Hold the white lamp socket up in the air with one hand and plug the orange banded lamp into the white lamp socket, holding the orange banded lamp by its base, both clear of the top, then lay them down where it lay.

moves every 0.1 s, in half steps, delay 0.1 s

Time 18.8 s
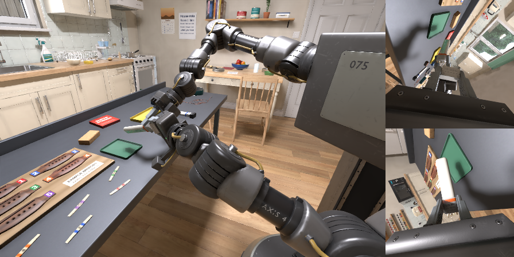C526 R460572396437560450548580535031e529495479 L472560379443518580457410490040e560571290

R493476435464500509500
R500478440467500509500
R510480456477500507500e481510485
R518484468485500503500e484494485
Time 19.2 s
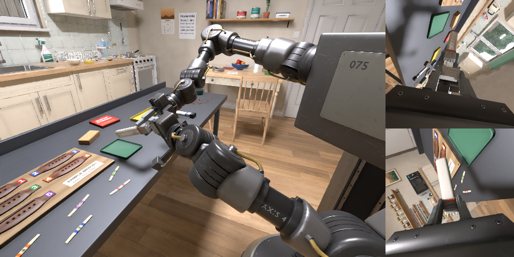C526 R459567384434542438544589514031e524500476 L472561379443518580457410490040e560571290

R518486481e492490488
R514492489
R508496496
hold
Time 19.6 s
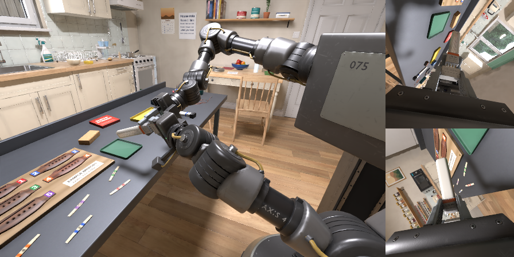C526 R462565381433539437543590510031e522499474 L472560379443518580457410490040e560571290

hold
hold
R505498497500502500500
R508498496
R509496495
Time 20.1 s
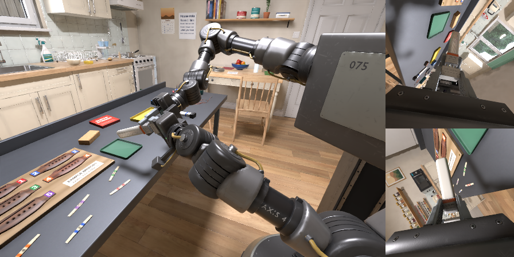C526 R462565381433539437543590510031e523499474 L472560379443518580457410490040e560571290

R508496496
R511494496
R515494494
R516492493
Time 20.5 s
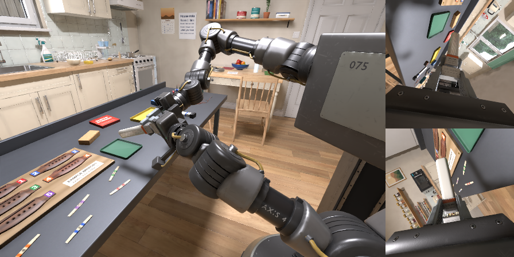C526 R464564380432539437543590510031e523499474 L472560379443518580457410490040e560571290

R520492491
R524490489
R526490487
hold
